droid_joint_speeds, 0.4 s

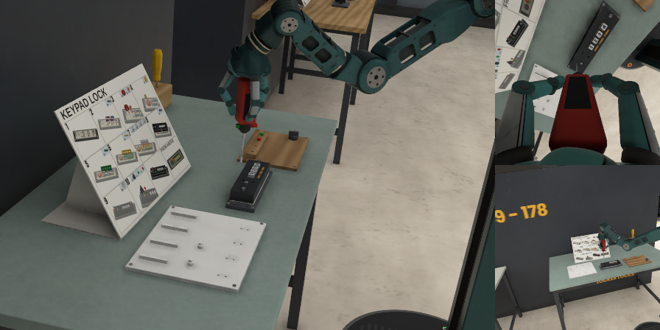R joints -37 51 77 -23 -93 -152, 564 308 230, 0 -1 -100, -100 -1 0, 41, tips 0 -30 151, 26 15 151, -23 13 151. Torso joints 725. Base. Camera 276 1752 744, 17 -90 -40, -97 -22 9

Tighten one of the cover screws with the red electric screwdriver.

[-0.11, -0.10, -0.08, -0.02, 0.16, 0.10, 0.82, 0.000, 0.000, 0.000, 0.000, 0.000, -0.002, 0.000, 0.000, 0.000, 0.000, 0.000, 0.000, 0.000]
